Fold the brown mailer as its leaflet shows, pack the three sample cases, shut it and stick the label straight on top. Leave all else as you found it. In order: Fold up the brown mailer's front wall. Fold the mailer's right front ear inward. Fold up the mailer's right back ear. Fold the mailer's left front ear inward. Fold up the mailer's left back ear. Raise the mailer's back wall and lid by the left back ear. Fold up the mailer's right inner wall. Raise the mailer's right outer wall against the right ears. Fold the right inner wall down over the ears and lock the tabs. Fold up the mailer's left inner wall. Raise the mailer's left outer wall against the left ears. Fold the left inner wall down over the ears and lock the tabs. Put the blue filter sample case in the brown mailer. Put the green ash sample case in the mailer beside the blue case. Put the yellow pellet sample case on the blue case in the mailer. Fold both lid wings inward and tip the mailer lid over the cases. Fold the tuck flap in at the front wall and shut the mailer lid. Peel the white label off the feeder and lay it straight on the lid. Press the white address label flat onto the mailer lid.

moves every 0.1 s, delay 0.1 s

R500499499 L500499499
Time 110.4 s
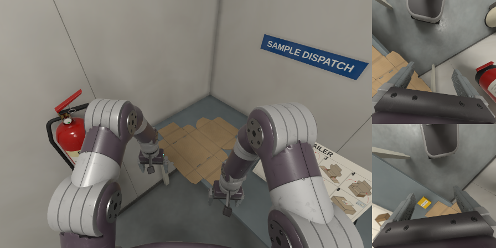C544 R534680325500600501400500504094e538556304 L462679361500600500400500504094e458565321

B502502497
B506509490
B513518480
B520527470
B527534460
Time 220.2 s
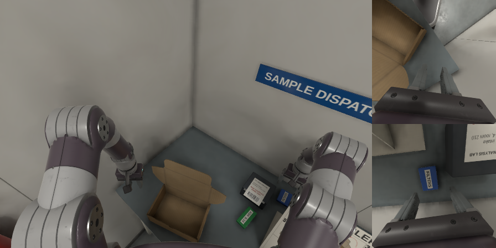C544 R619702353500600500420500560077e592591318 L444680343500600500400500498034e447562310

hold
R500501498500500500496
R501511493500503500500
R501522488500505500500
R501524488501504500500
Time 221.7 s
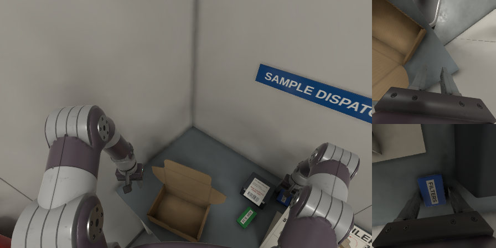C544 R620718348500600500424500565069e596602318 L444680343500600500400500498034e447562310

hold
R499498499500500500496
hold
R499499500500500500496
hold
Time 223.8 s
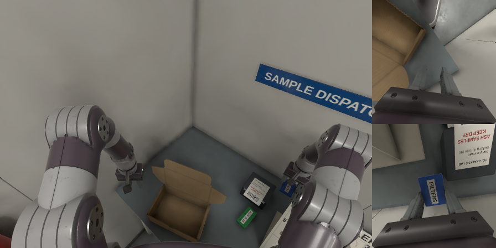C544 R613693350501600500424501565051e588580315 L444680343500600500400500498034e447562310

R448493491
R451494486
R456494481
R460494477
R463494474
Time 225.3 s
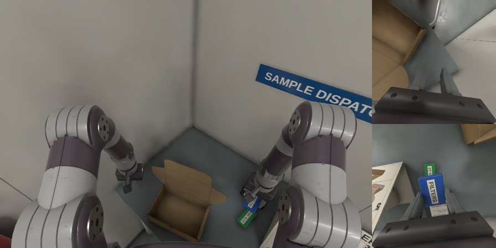C544 R568686330500600500424500565051e562561312 L444680343500600500400500498034e447562310

B487513485
B478523474
B470532465
B464539457
B460544452
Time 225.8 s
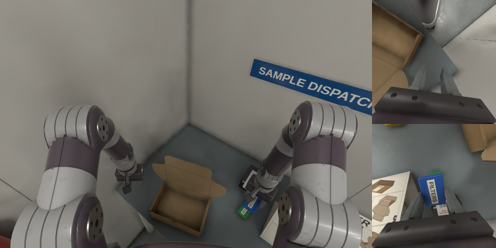C545 R567686329500600500424500565051e561561311 L443680342500600500400500498034e445561309

B458547449
B457547448
B459545450
B462541455
B468536461
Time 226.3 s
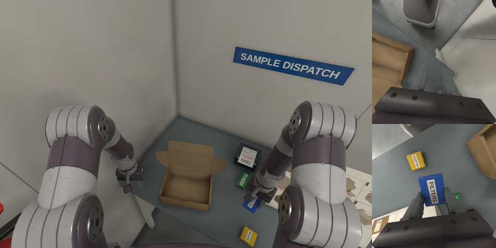C544 R568686330500600500424500565051e563561313 L444680344500600500400500498034e447562311

B475528469
B483518479
B491508491
hold
hold
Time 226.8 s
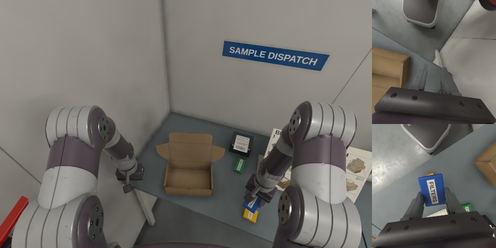C544 R568685331501600500424500565051e564561313 L445680344501600500400501498034e449562312

hold
hold
hold
hold
hold
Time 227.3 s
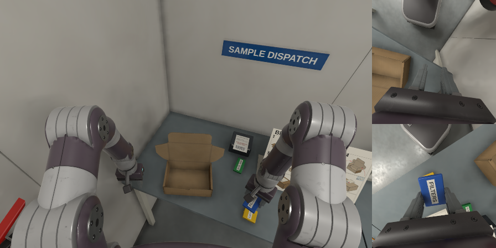C544 R568686330500600500424500565051e562561312 L444680343500600500400500498034e447562310

hold
R483501512500494500500
R464503523500488500500
R456503529500485500500
R455503529501485501500
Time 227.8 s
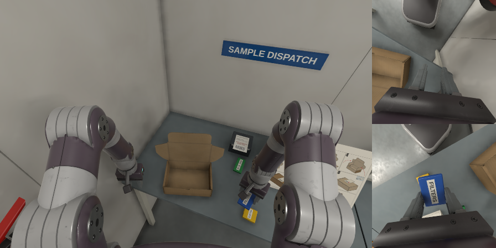C544 R560687335501600500419501558051e556563315 L444680344500600500400500498034e447562311

R456503529501485501500
R457504529501485501500
R457503529500485501500
R456503529500485501500
R456503529501485501500
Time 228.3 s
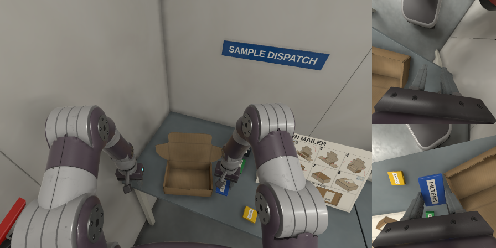C544 R538689351501600500406501534051e540568321 L444680343500600500400500498034e447562310

R457504529501485501500
R458503528500485501500
R462503525500486501500
R475502516501491501500
R489500507
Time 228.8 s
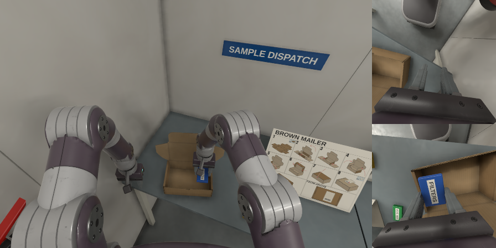C544 R516691365501600499400501508051e527578325 L444680343500600500400500498034e447562310

hold
R500499500
hold
hold
hold
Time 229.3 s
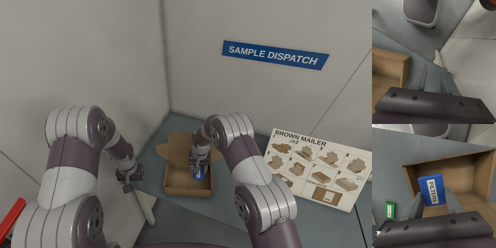C544 R512691368500600500400500505051e526580326 L444680343500600500400500498034e447562310

hold
hold
R502499499
hold
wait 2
R500516501
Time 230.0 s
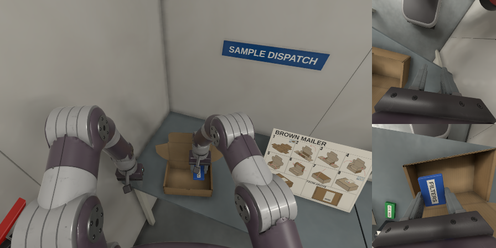C544 R513691368500600500400500505051e526580326 L444680343501600500400501498034e447562310

R499533503500501500500
R499539503
R499536502
R500534499
R501531499
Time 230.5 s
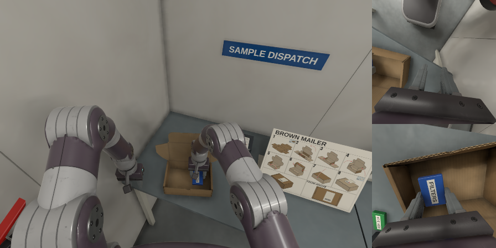C544 R512708369500600499400500506051e524592330 L444680343500600500400500498034e447562310

R501522499
R500513500501500500510
R500505499
hold
hold
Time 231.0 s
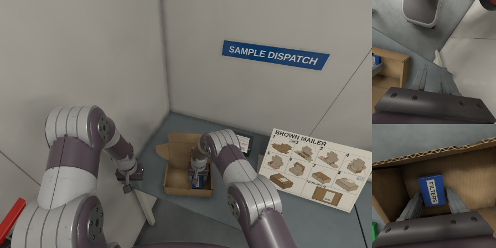C544 R512717369500600500400500506061e524601332 L444680343501600500400501498034e447562310

hold
hold
R500476500
R501453499
R501443496
R504447493
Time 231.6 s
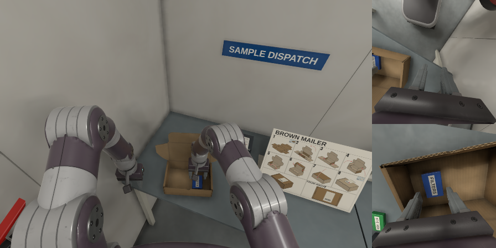C544 R512705369500600501400500506061e524593330 L444680343501600500400501498034e447562310

R518462492501503500500
R535479492502506500500
R548492492503509499500
R554498492503510499512
R557501491504510499500
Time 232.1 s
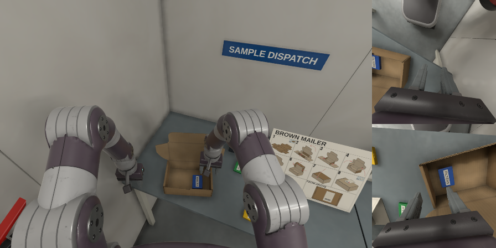C544 R528691365501600505401500515061e533576325 L444680343501600500400501498034e447562310

R557502492504510498500
R553503496504510497500
R549504500504510497500
R543507509504509498500
R536510517504509498500
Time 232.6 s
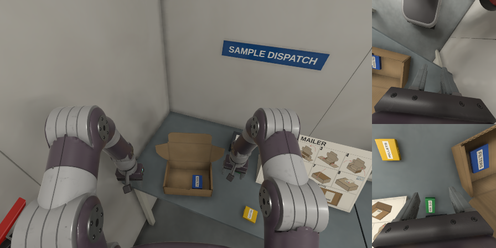C544 R555693364505599511406501533073e549574324 L444680343501600500400501498034e447562310

R527513526504509498500
R521515533504509498500
R517515537504509498500
R514514534504508498500
R509509523503505499500
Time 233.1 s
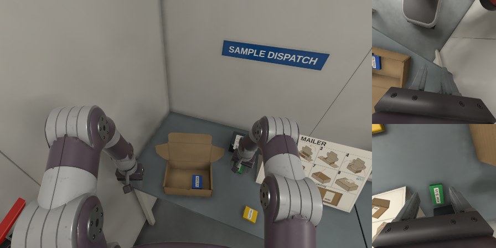C544 R567701380509598516412500547073e556586330 L444680343500600500400500498034e447562310

R504504510
R501500503
hold
R500499500
hold
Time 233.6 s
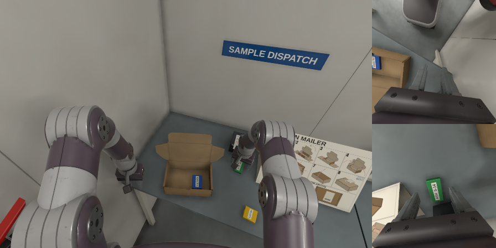C544 R569703385510598518413500550073e557591332 L444680343500600500400500498034e447561310

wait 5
R499499499
hold
hold
hold
R504510508500499500500
R508521515500497500500
R508524514
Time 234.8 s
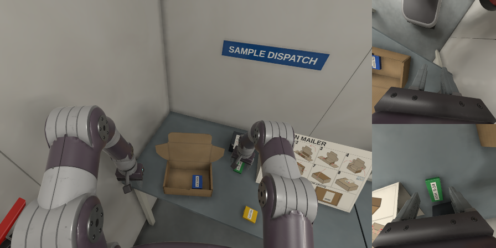C544 R569703385510598518413500550073e558594333 L444680343500600500400500498034e447562310

R506520510501498500500
R504516505
R502513502
R501509501
R500506501
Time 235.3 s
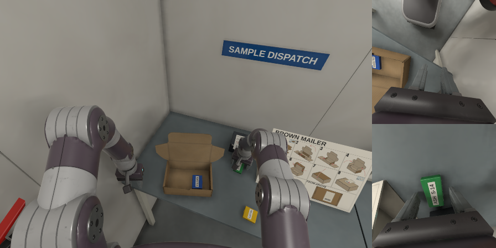C544 R572715391509598518412500547073e559606335 L444680343500600500400500498034e447561310

R500503500
hold
R500499499
R500499499500500500496
hold
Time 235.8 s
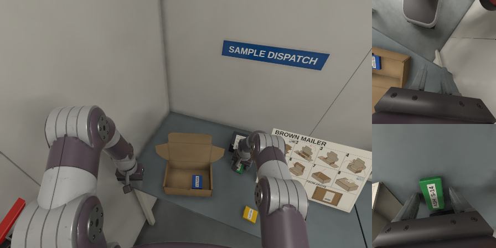C544 R572717392509598518412500547073e559608335 L444680343500600500400500498034e447562310

R500499499500500500496
R500499499500500500496
R500499499500500500496
R500499499500500500496
R500499499500500500496
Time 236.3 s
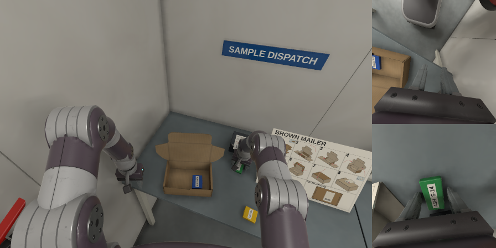C544 R572717392509598518412500547064e560609335 L444680343500600500400500498034e447562310

R500499499501500500496
R499499499501500500496
R499499499500500500496
R500498499500500500496
R500499499500500500496
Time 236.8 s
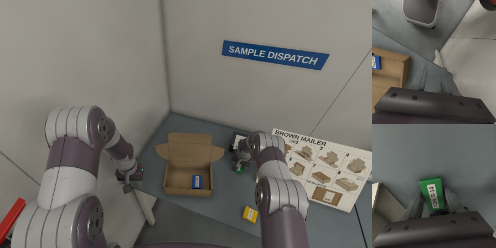C544 R572717392509598519412500547053e559609335 L444680343500600500400500498034e447562310

R500499499500500500496
R500499499500500500496
R500498500500500500496
R500499499500500500496
hold
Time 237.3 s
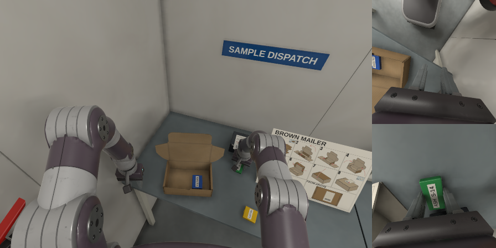C544 R572717392509598518412500547045e559609335 L444680343500600500400500498034e447562310

R500499499500500500496
hold
hold
hold
R498478496
R495459491500499499500
